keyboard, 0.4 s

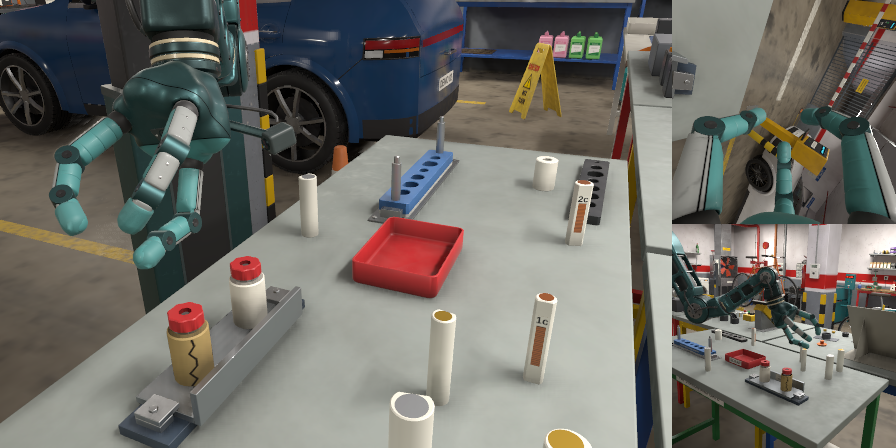R -164 174 374, -22 53 -82, -34 -83 -45, 47, tips 0 -33 152, 27 16 152, -27 16 152. Base. Camera 1246, -1 42 91, 100 2 0

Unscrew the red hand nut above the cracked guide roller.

> a12 f19 w21 e28 l15 z4
